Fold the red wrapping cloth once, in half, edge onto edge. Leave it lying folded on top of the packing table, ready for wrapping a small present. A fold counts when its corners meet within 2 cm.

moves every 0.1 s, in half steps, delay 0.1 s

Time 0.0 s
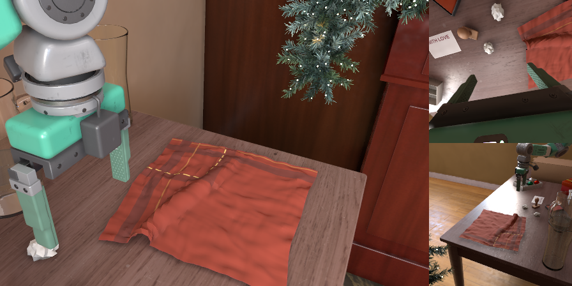C532 R468574332500600500541500591110e401522278

hold
B500503500
B500510500
B500521500
B500531500
B500541500
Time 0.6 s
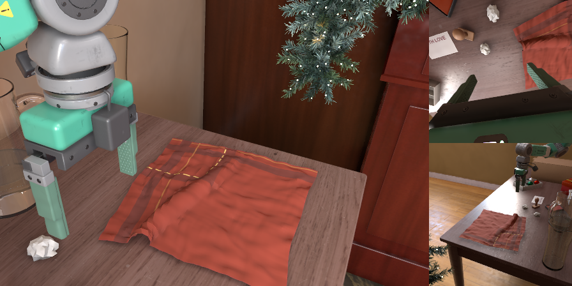C532 R471574339500600500541500591110e404522285

B500549500
B501556500
B501561500
B500565500
B500568500
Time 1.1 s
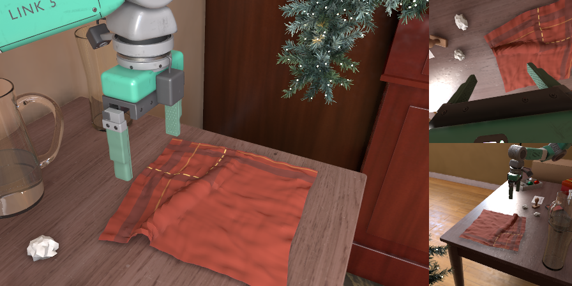C532 R483574363500600500541500591110e414522306

B500569500
B500569500
B500566500
B500561500
B501556500
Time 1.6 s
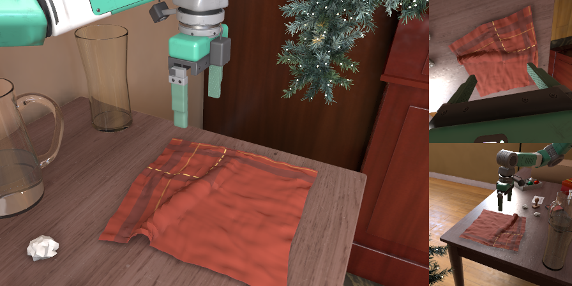C532 R498574396500600500541500591110e429522339

B501549500
B500541500
B500532500
B500522501
B500512500
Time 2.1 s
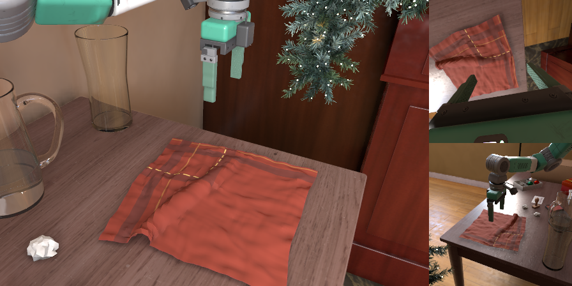C532 R507574417500600500541500591110e439522361

hold
hold
hold
hold
hold
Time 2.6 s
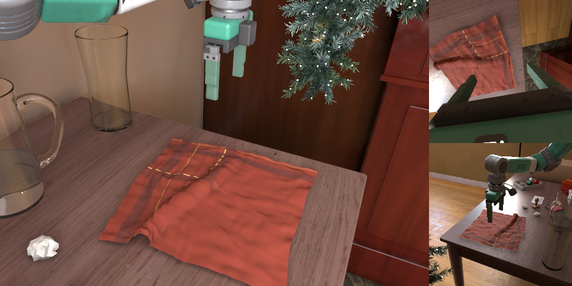C532 R508574418500600500541500591110e441522364

R486510508500490500488
R472520516500480500472
R461528523500472500500
R459532527500468500478
R457534526500466500500
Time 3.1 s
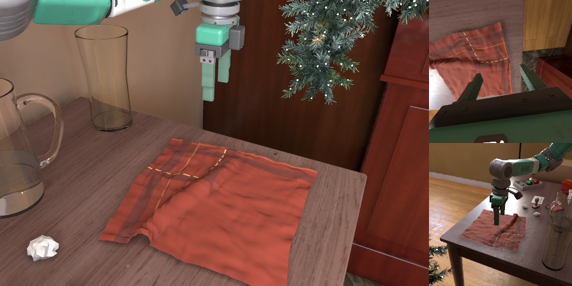C532 R501580422500600500525500597065e438522363

R455536525500466500484
R457536526500466500500
R457538526500466500487
R460540525502466501500
R462542522502466501500
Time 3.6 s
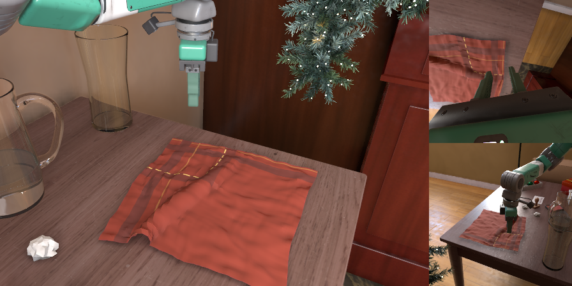C532 R491588428501600500498500600036e437521361

R465544521500466500500
R466546522500466500500
R470550520500466500500
R475552515500466500500
R483552509500468500500
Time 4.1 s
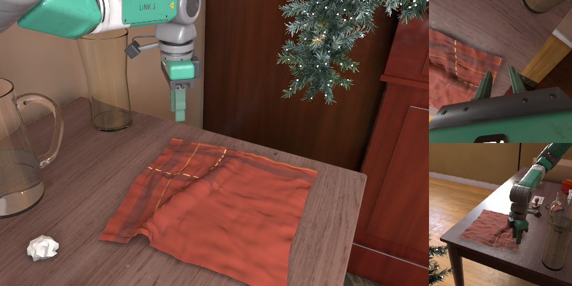C532 R482602434501600500465500594036e440520362

R490548506500472500500
R497530501500482500500
hold
hold
hold
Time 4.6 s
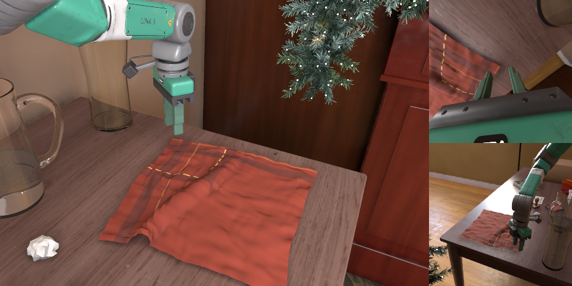C532 R481608435501600500452500588036e443520363

R499510497
R501522494
R500530493
R500532496500502500500
R501528498
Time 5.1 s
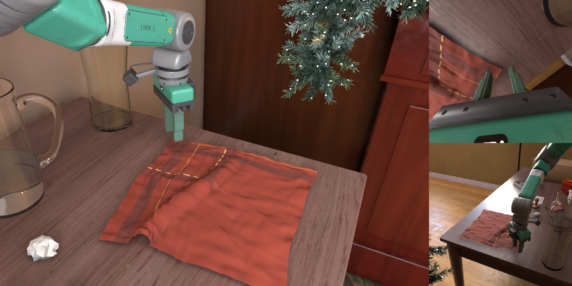C532 R481614433500600500453500588036e442521364

R503522499
hold
hold
R503506495500500500491
R505504491502500501482
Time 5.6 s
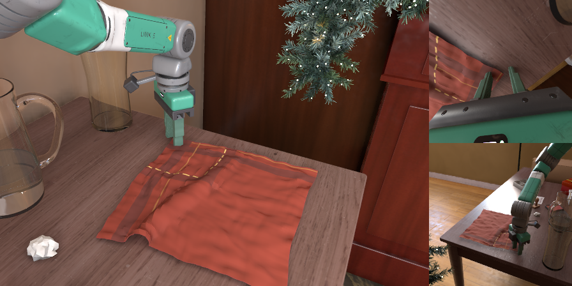C532 R482616433501600499454501589027e442522365

R503504490
R503504490502500501491
R505504487500500500500
R504504489500500500495
R505504487
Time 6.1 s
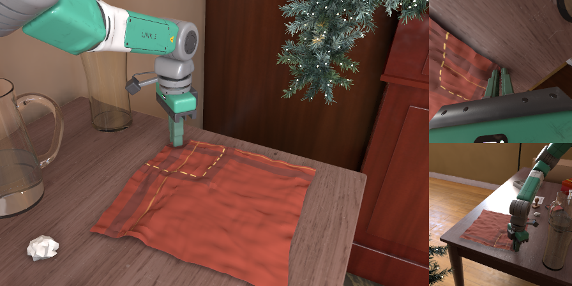C532 R483616431500600500453500588002e442521363

R504504489
hold
hold
hold
R501502494
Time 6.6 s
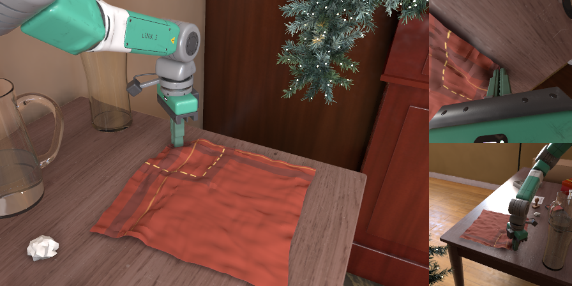C532 R483616430500600500453500588002e442520363

R505492487500494500500
R512480475500488500500
R520464461500480500500
R525452450499474502500
R533446436499470502500
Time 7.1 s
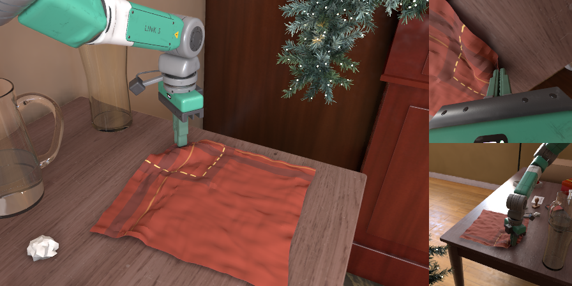C532 R487609422500600500442500582002e445513356

R537444429500468500500
R538446423500466500500e523422449
R539450421500464500500
R545456420500464500500
R546462418500466500500
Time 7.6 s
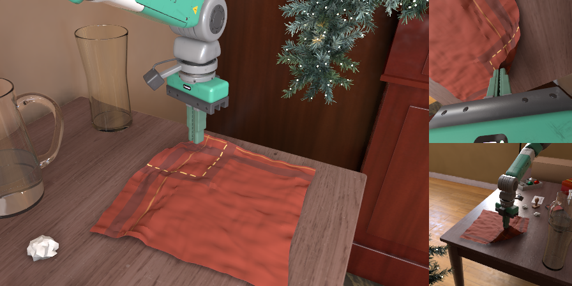C532 R496597405500600500423500563002e449498346

R552470419500466500500
R560476421500464500500
R567482428500464500500
R573490431500466500500
R582498439498466499500
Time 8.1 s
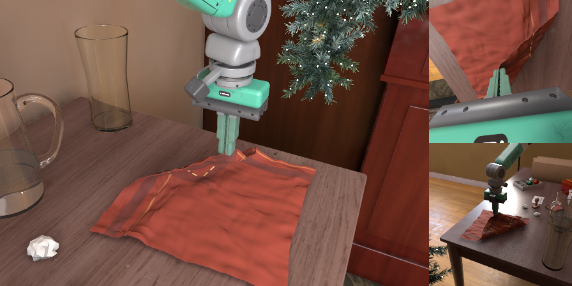C532 R510590385500600500407500537002e453484341

R587504446498464499500e550488525
R589512466500464500500
R590520485500464500500
R581532520501466498500
R570540550499466497500
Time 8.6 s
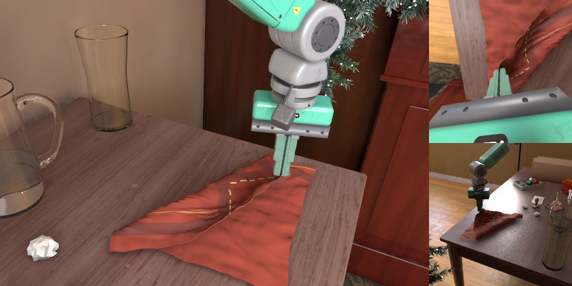C532 R532593376499600500400499507002e466484348

R555546572499464497500
R546550580498464499500e553538584
R539552580498464499500e548536588
R536552581498464499500e543536592
R530550575500468500500e532538593
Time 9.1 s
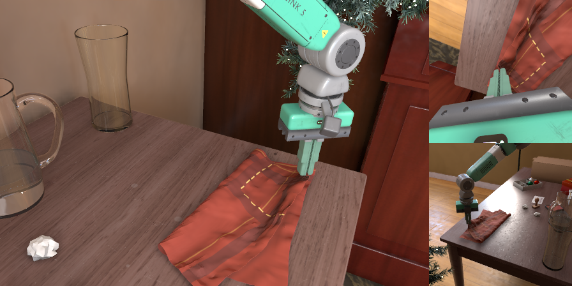C532 R546605394500600500403500476002e480493368

R525544568501472498500e524536586
R517532550499478497500
R512522535499484495500
R508512518
hold
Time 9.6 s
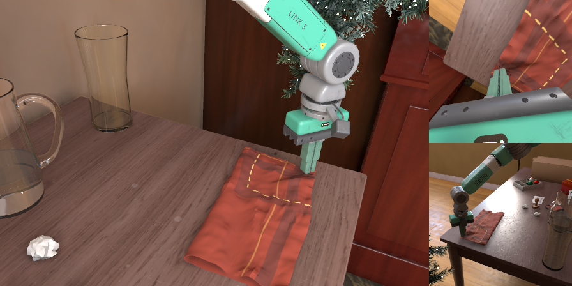C532 R551614408502600500410501457002e485501388

hold
hold
R500502500500500500514
R500502500500500500526
R500502500501500498500
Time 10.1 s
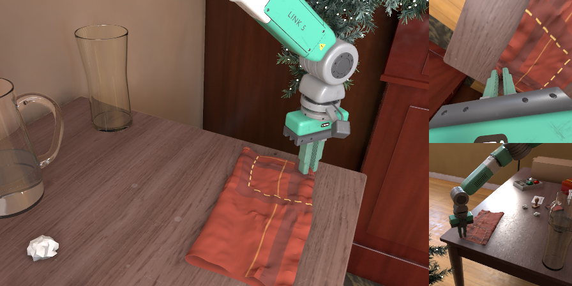C532 R551614408502600500410502457022e485501388

R502502501500500496500
R508502502499500490500
R517500507498500487500
R525498512499500486500
R534496517501500487500
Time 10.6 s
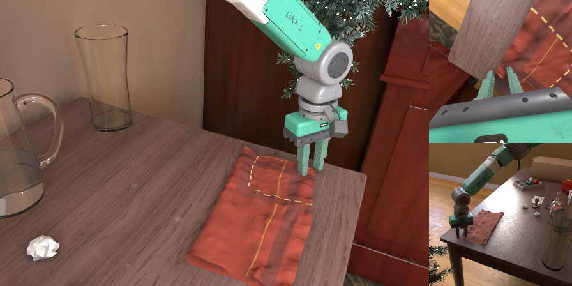C532 R554614409510599499410509457028e485501387

R537496519502500485500
R535498516499500486500
R522502510499500490500
R510504506
hold
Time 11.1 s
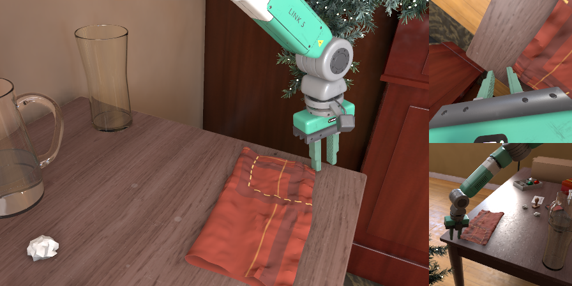C532 R561614413519598499411517457028e486502391

R501498498
R501478498501500503500
R498456496500500504507e508466463
R488434488499500509500e508448442
R474424480500500512510e504442430
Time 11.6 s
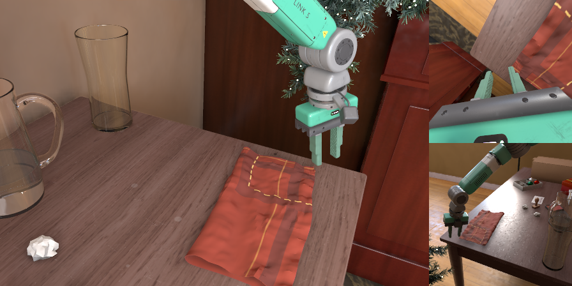C532 R560608412517598499411515457035e487499388

R458424469501500514500e493442422
R449430461500500516511e484448424
R440438456502500517500e479452425
R437442454502500517510
R435448453502500513500
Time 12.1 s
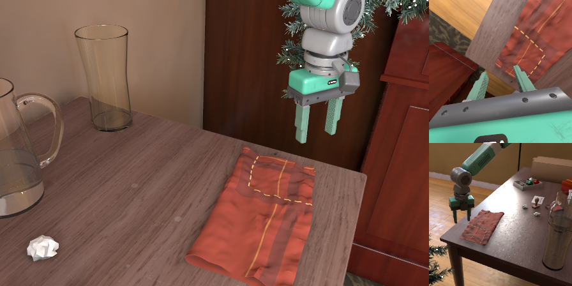C532 R547589402504600500410504458066e483483365

R440452456501500510504
R453462466
R467472476
R481486489
hold
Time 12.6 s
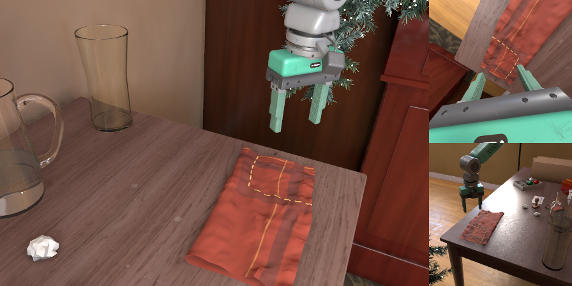C532 R537581394500600500409500457070e476476354

hold
R501500498
hold
hold
hold
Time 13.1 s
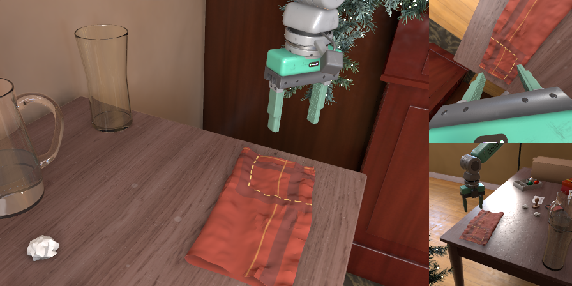C532 R537581394500600500409500457070e476476354

hold
hold
hold
hold
hold
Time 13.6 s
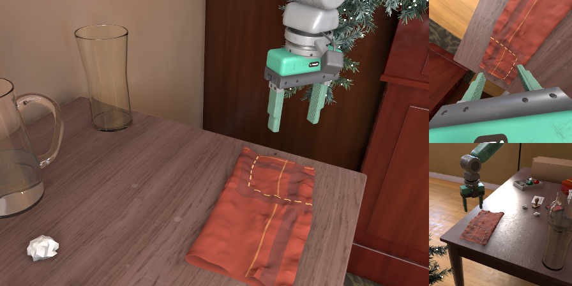C532 R537581394500600500409500458070e476476354

hold
hold
hold
hold
hold
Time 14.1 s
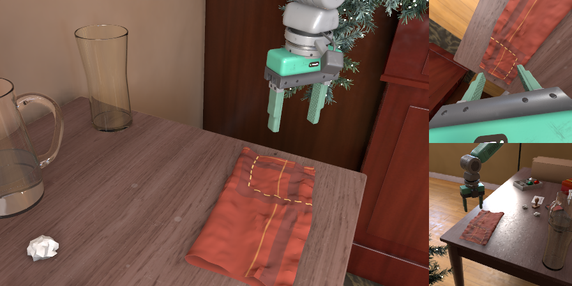C532 R537581394500600500409500458070e476476354

done
